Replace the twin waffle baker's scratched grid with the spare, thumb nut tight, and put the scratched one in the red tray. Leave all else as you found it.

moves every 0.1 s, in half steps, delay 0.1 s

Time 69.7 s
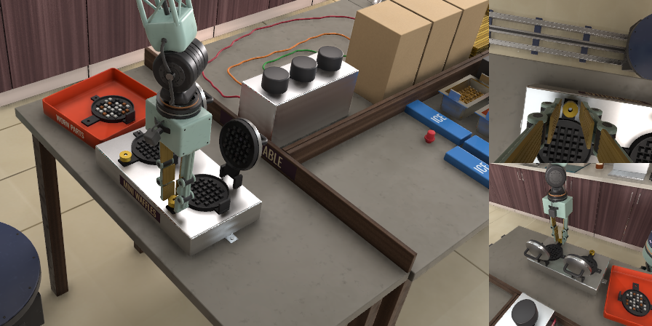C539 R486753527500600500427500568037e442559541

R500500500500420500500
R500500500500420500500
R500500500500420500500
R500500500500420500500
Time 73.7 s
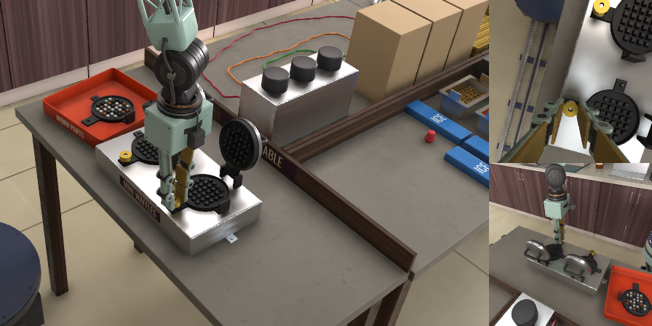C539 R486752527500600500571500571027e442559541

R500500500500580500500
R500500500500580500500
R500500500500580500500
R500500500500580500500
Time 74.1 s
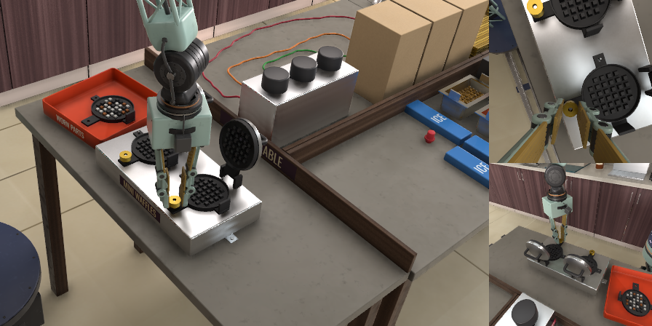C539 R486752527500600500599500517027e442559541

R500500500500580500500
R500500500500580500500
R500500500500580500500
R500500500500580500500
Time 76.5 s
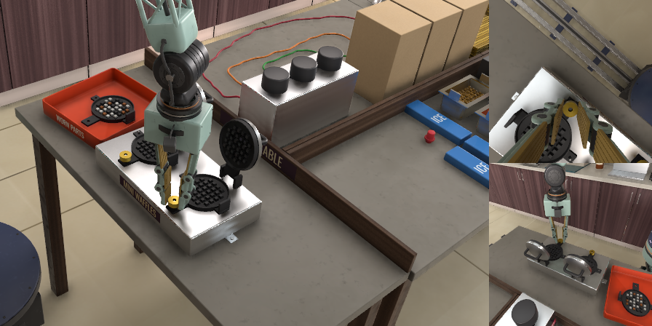C539 R486753527500600501407500536027e442560541

R501500502500580500500
R501500502500580500500
R500500500500580500500
R500500500499578498500
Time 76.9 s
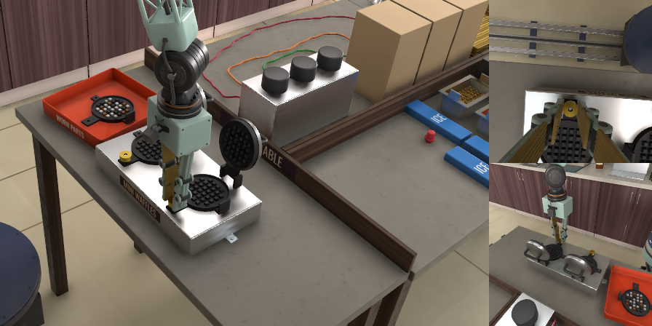C539 R486753527500600500445500584027e442560542

R500500500499578498500
R500500500500570500510
R500500500500540500509
hold
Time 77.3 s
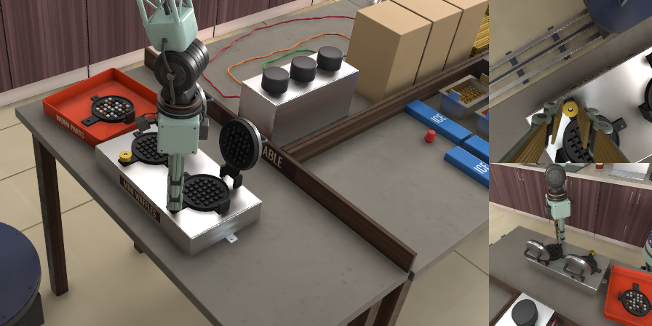C539 R486753527500600500500500600030e442560541

hold
hold
hold
R500500500500466500500
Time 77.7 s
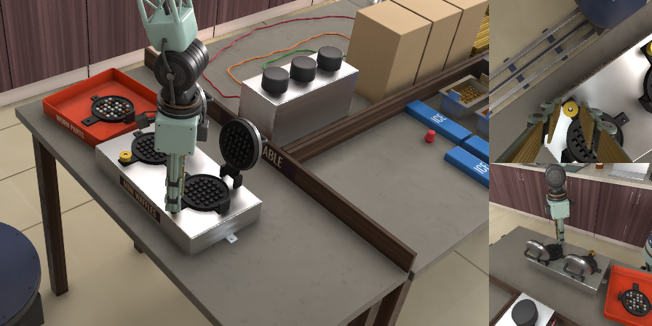C539 R486753527500600500505500600037e442560541

R500500500500432500500
R500500500500420500500
R500500500500420500500
R500500500500420500500
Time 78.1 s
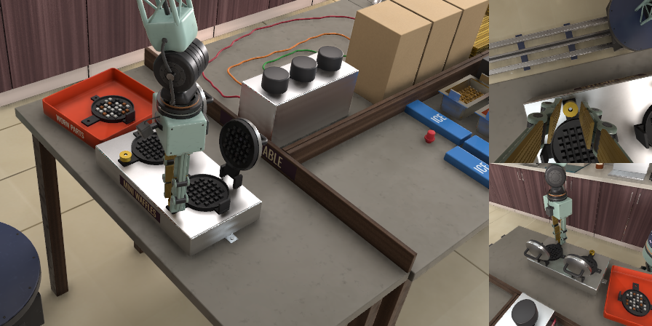C539 R486753527500600500458500591037e442560541

R500500500500420500500
R500500500500420500500
R500500500500420500500
R500500500500420500500
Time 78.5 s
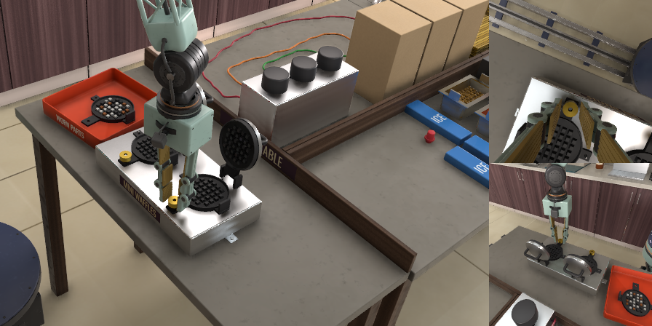C539 R486753527500600500413500550037e442560541

R500500500500420500500
R500500500500420500500
R500500500500420500500
R500500500500420500500
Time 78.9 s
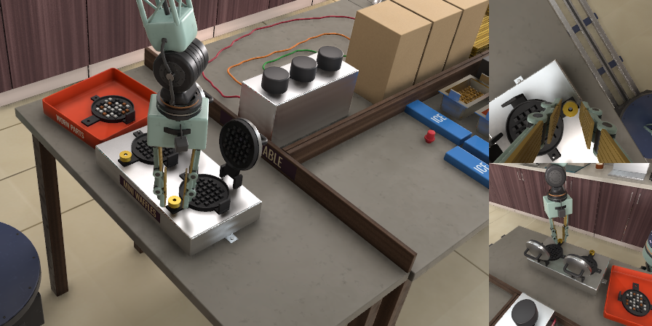C539 R486753527500600500400500491037e442560541

R500500500500420500500
R500500500500420500500
R500500500500420500500
R500500500500420500500
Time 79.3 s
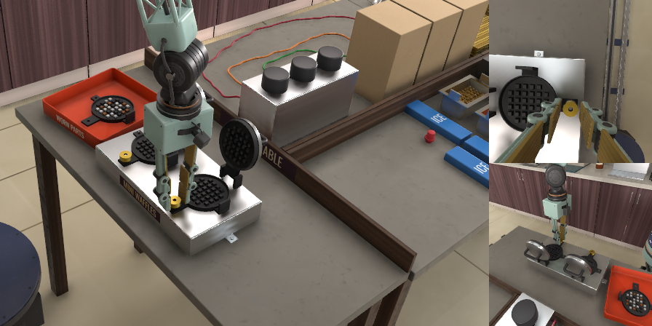C539 R486753527500600500424500435037e442559541

R500500500500420500500
R500500500500420500500
R500500500500422500500
R500500500500420500500
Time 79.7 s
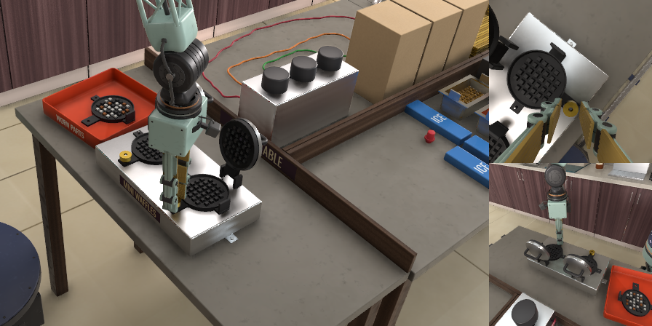C539 R486753527500600500475500403037e442560541

R500500500500420500500
R500500500500420500500
R500500500500420500500
R500500500500420500500
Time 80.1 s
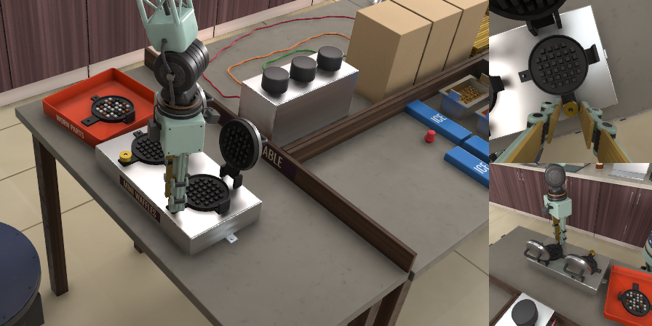C539 R486753527500600500536501407037e442560541

R500500500500420500500
R500500500500420500500
R500500500500420500500
R500500500499420498500
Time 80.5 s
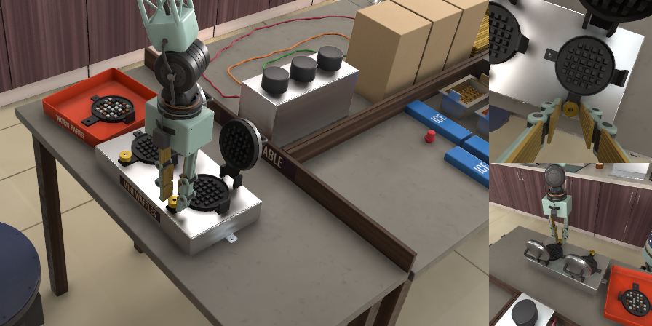C539 R486753527500600500583501444037e442560541

R500500500499422498500
R500500500500420500500
R500500500500420500500
R500500500500420500500
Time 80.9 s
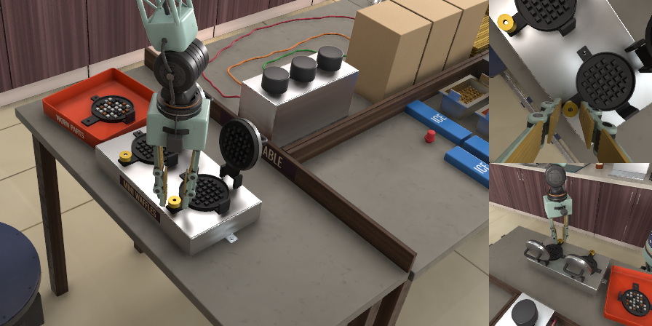C539 R486753527500600500600500502037e442560541

R500498500500420500500
R502500499500420500500
R500500500500420500500
R500500500500420500500
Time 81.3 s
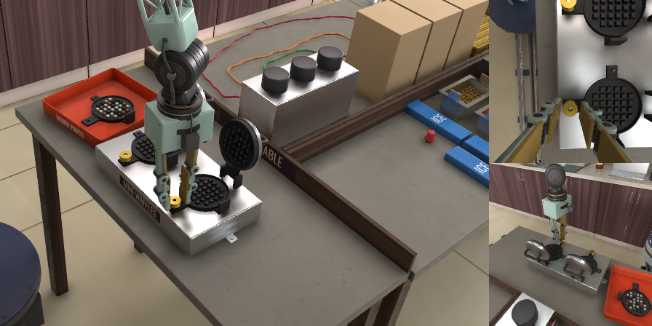C539 R486753527500600500580500559037e442560541

R500500500500432500463
R500500500500462500500
hold
hold
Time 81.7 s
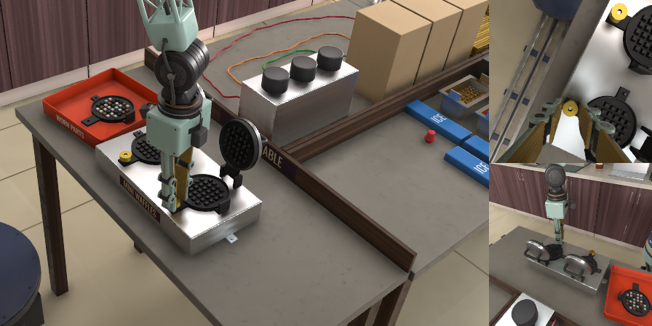C539 R486753527500600500550500586029e442560541

hold
hold
hold
R500500500500534500500
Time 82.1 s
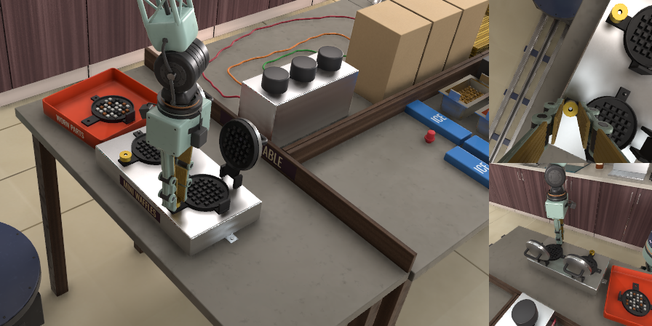C539 R486753527500600500551500586027e442560541

R500500500500568500500
R500500500500580500500
R500500500500580500500
R500500500500580500500
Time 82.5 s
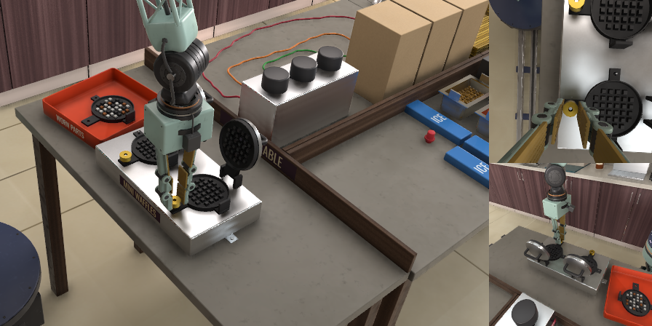C539 R486753527500600500585500552027e442560541

R500500500500580500500
R501500502500580500500
R501500502500580500500
R500500500500580500500
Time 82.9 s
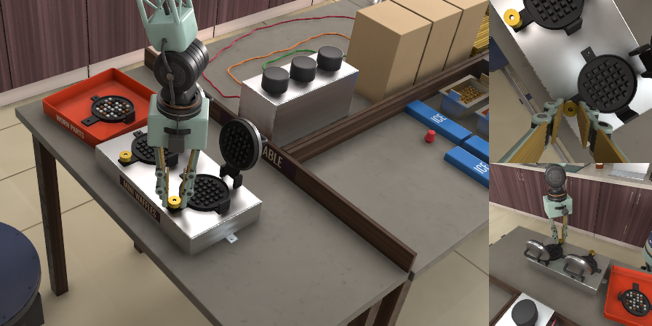C539 R486753527500600500600500494027e442560541

R500500500500580500500
R500500500500580500500
R501500502500580500500
R500500500500580500500
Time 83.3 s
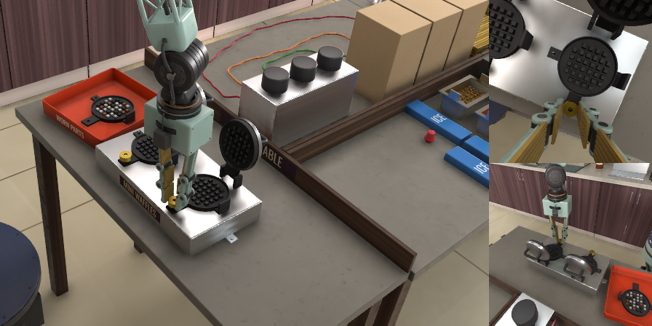C539 R486753527500600500578500437027e442560541

R500500500500580500500
R500500500500580500500
R500500500500578500500
R500500500500580500500
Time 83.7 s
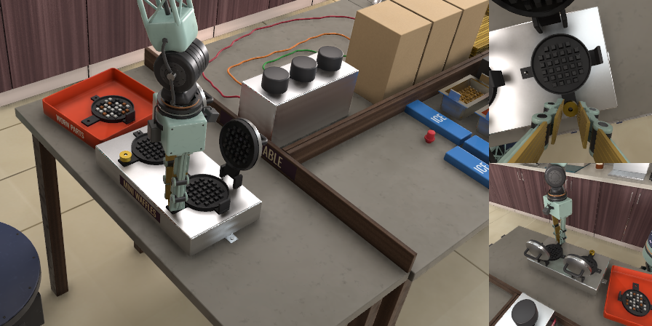C539 R486753527500600500528500404027e442560541

R500500500500580500500
R500500500500580500500
R500500500500580500500
R500500500500580500500
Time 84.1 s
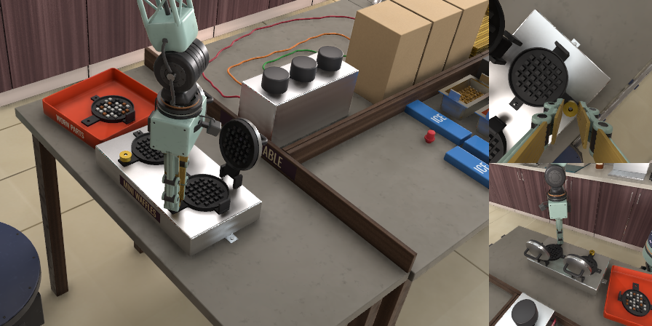C539 R486753527500600500467500405027e442560541

R500500500500580500500
R500500500500580500500
R500500500500580500500
R500500500500580500500
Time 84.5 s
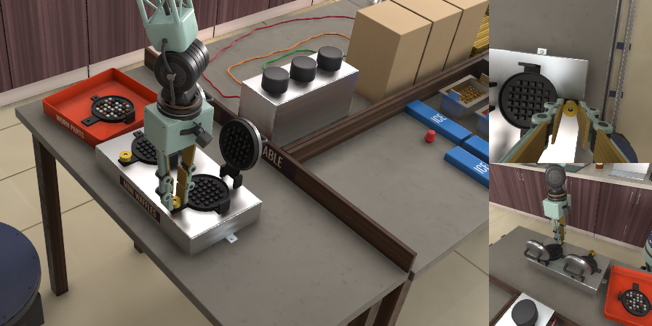C539 R486753527500600500419500442027e442560541

R500500500500580500500
R500500500500580500500
R500500500500580500500
R500500500500580500500
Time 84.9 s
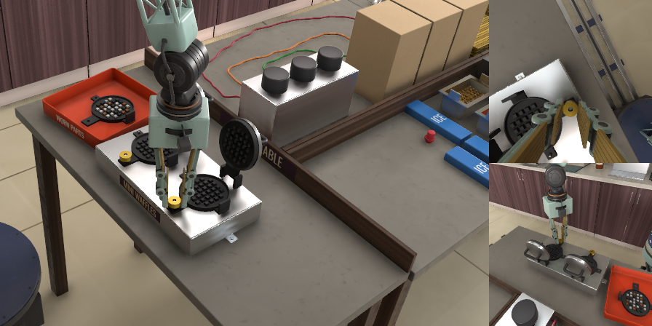C539 R486753527500600500400500499027e442560541

R500500500500580500500
R500500500500580500500
R500500500500578500500
R500500500500580500500
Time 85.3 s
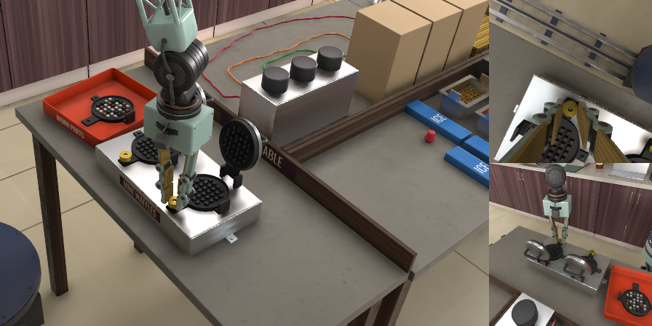C539 R486753527500600500418500557027e442560541

R500500500500580500500
R500500500500580500500
R500500500500580500500
R500500500500580500500
